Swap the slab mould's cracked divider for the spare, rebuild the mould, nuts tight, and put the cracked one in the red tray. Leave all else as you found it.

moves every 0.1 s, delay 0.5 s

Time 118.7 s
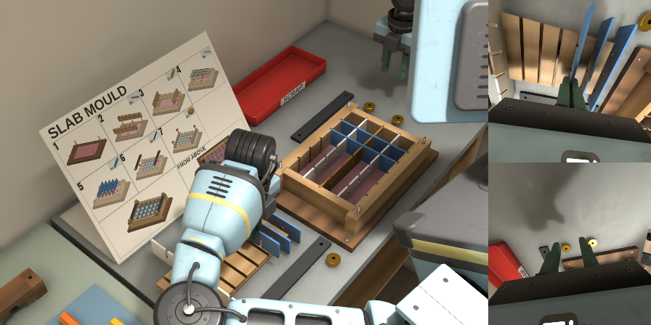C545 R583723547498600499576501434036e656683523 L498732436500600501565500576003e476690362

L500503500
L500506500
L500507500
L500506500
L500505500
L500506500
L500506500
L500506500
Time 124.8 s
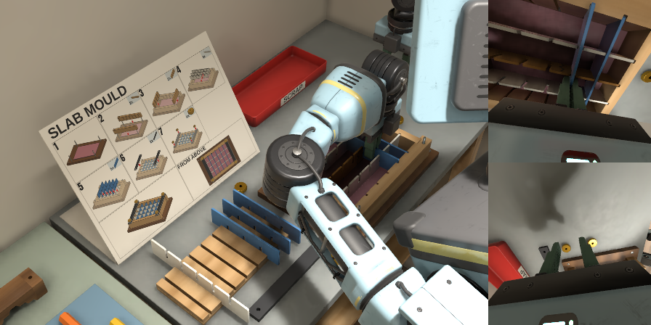C545 R583723547498600499576500434036e656683523 L563730489500600501566499575003e515682428

L500493500
hold
hold
hold
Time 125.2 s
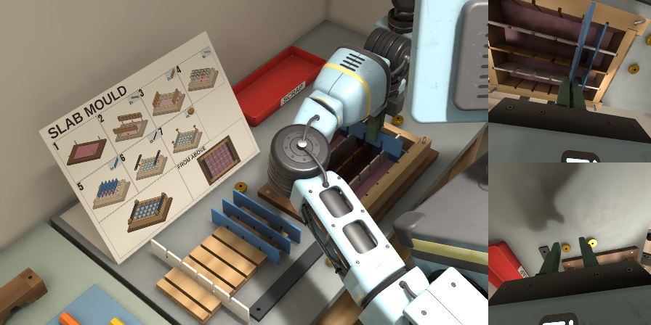C545 R583723547498600499576500434036e656683523 L563719489500600501566499575003e517676428

L492500493
L483500485
L472500477
L465500471e464501471
L461500466e462499465
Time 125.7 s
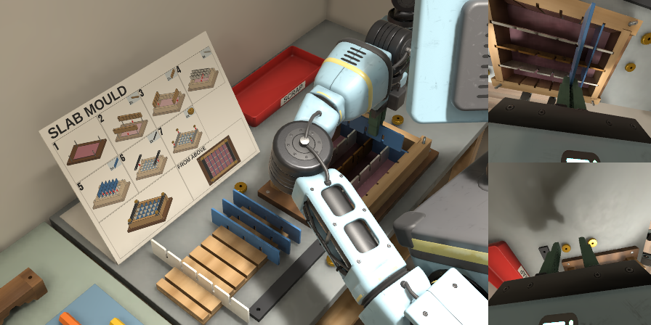C545 R583723547498600499576500434036e656683523 L563715489500600501566499575003e518674428

L461500465
L461500466
L460501466
L460501466
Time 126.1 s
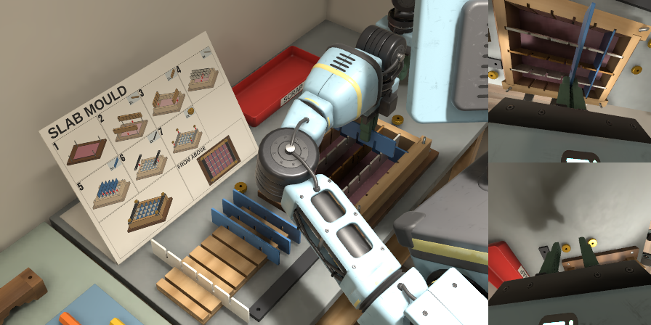C545 R583723547498600499576501434036e656683523 L557715483500600501566499575003e510675423

L461500466
L461500466
L461500466e482503455
L461500466
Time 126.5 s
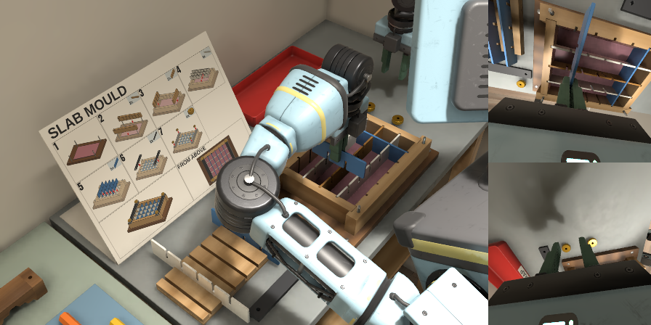C545 R583723547498600499576501434036e656683523 L540715469500600501566499575003e494675407

L461500466
L460500466
L461501467
L466509471
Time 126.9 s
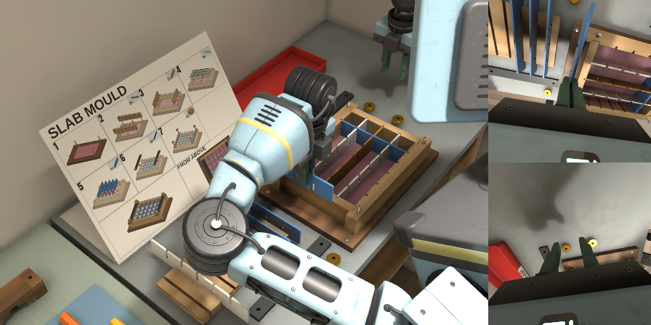C545 R583723547498600499576501434036e656683523 L522716454500600501566499575003e483679389

L473519476
L484526486e499510480
L495528495
L500525500
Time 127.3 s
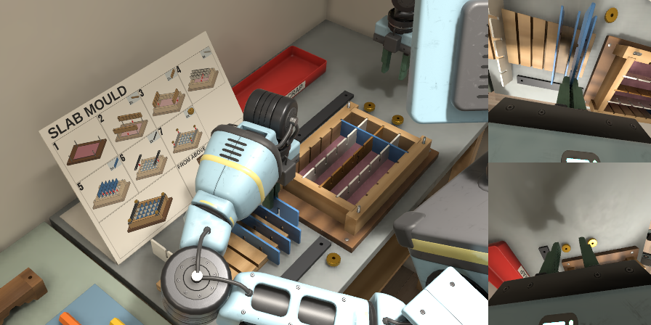C545 R583723547498600499576501434036e656683523 L505716440500600501566499575003e477682370

L501521501
L500512500500499500500
L500504500
hold
